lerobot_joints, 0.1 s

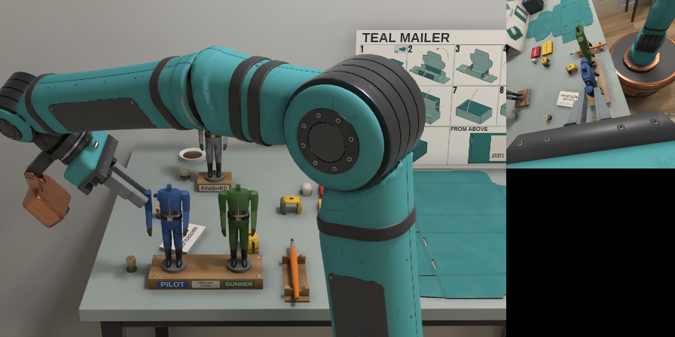R joints -15 4 102 -28 111 -33, 572 39 162, -44 -57 -70, -75 65 -6, 15. Base. Camera -282 534 718, 67 -58 -46, -65 -76 0
{"j1.pos": -15.3, "j2.pos": 4.2, "j3.pos": 101.9, "j4.pos": -27.7, "j5.pos": 110.6, "j6.pos": -33.4, "grip.pos": 13, "forward.pos": 0.0, "left.pos": 0.0, "turn_left.pos": 0.0}

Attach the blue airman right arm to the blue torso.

{"j1.pos": -15.0, "j2.pos": 3.5, "j3.pos": 102.8, "j4.pos": -28.3, "j5.pos": 110.0, "j6.pos": -33.1, "grip.pos": 10, "forward.pos": -0.1, "left.pos": 0.0, "turn_left.pos": 0.0}
